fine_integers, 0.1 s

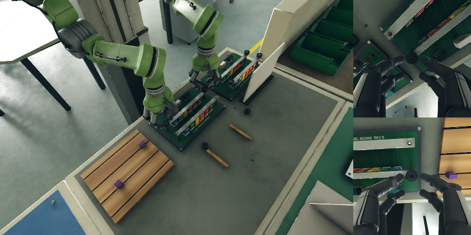R 334 -164 941, -1 0 -100, -4 -100 0, 30, tips 19 -23 146, 18 23 147, -18 23 146, -18 -23 147. L 340 65 940, 0 0 -100, -67 -74 0, 29, tips 18 23 147, 18 -23 147, -18 -23 147, -18 23 146. Base. Camera 661 -378 1492, -43 37 -82, 73 68 -7
33363,-16375,94144,31364,-581,-91,2955,1877,-2257,14627,1842,2298,14687,-1842,2259,14631,-1842,-2304,14656,34008,6477,94009,-29277,11361,31,2929,1841,2275,14655,1842,-2254,14676,-1842,-2261,14653,-1842,2288,14642,0,0,0

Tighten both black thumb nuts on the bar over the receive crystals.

33493,-16954,93609,31099,4060,-90,2450,1877,-1957,14627,1842,1848,14687,-1842,1959,14631,-1842,-1904,14656,33757,6055,93526,-30608,7043,43,2348,1841,1875,14655,1842,-1854,14676,-1842,-1861,14653,-1842,1938,14642,-13,-2,-1
